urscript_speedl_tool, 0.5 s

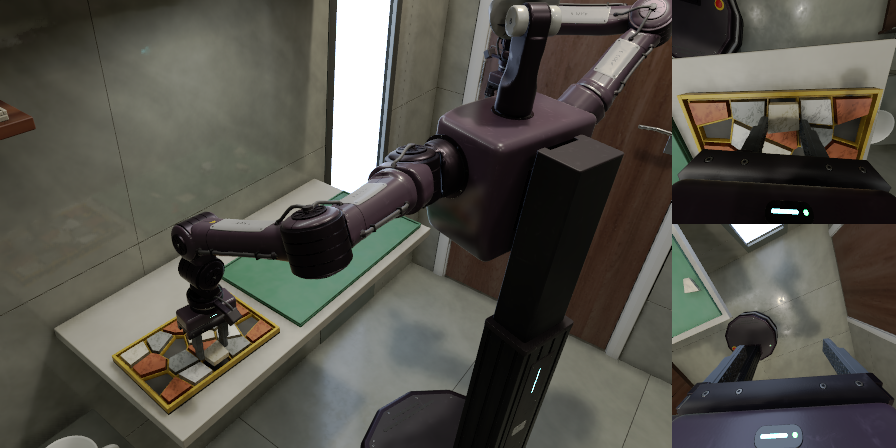R 489 594 1458, 0 100 0, 83 0 56, 110. L -229 862 798, 0 100 0, -74 0 -67, 45. Base. Camera 908, 2 56 83, 100 -3 0

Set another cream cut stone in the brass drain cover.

speedl(in_tool([0.000, 0.000, 0.000, 0.00, 0.00, 0.00]), a=5) # right
rq_move(0) # right
speedl(in_tool([-0.001, -0.001, 0.027, 0.00, 0.00, 0.00]), a=5) # left
rq_move(128) # left
set_base([0.000, 0.000, 0.000])
